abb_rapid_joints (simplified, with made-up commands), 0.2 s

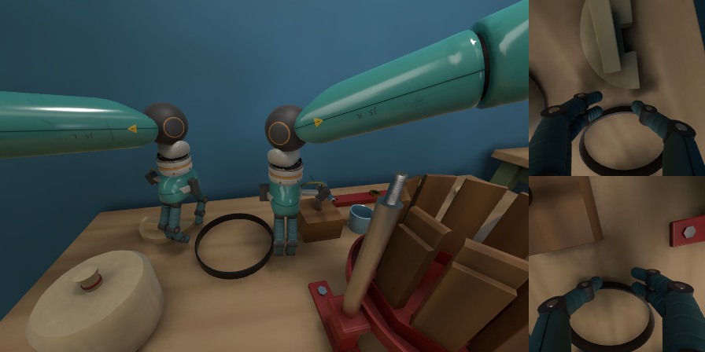R joints 83 25 -91 68 -95 67 60, 494 -37 36, -1 0 -100, -100 -3 1, 40, tips 0 -29 145, 12 28 146, -12 28 147. L joints 64 36 -60 69 -114 81 21, 529 171 35, 0 0 -100, 93 -37 0, 40, tips 0 29 145, 12 -28 147, -12 -28 147. Torso joints 482. Base. Head 0 28. Camera 199 0 344, 88 0 -47, 0 -100 0
T_ROB_R: MoveAbsJ [82.8,25.0,-90.6,68.4,-94.7,67.2,59.8], v10, fine, tool0;
T_ROB_R: g_MoveTo 39.7;
T_ROB_R: Set_thumb [0.0,-28.9,145.2];
T_ROB_R: Set_index [11.5,27.7,146.4];
T_ROB_R: Set_middle [-11.5,28.3,146.6];
T_ROB_L: MoveAbsJ [63.9,35.6,-60.3,69.2,-113.8,81.2,21.4], v10, fine, tool0;
T_ROB_L: g_MoveTo 39.9;
T_ROB_L: Set_thumb [0.0,29.0,145.4];
T_ROB_L: Set_index [11.5,-27.9,146.8];
T_ROB_L: Set_middle [-11.5,-28.1,146.7];
Set_torso [481.5];
Set_base [0.0,0.0,0.0];
Set_head [0.0,28.1];

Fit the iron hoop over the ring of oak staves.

T_ROB_R: MoveAbsJ [81.5,23.8,-91.1,66.4,-95.5,65.9,59.0], v80, fine, tool0;
T_ROB_R: g_MoveTo 40.0;
T_ROB_R: Set_thumb [0.0,-28.9,145.0];
T_ROB_R: Set_index [11.5,27.8,146.4];
T_ROB_R: Set_middle [-11.5,27.7,146.6];
T_ROB_L: MoveAbsJ [63.2,34.5,-60.9,67.4,-114.6,79.5,20.8], v80, fine, tool0;
T_ROB_L: g_MoveTo 40.4;
T_ROB_L: Set_index [11.5,-28.2,146.9];
T_ROB_L: Set_middle [-11.5,-28.3,147.0];
Set_base [-0.1,0.0,0.0];
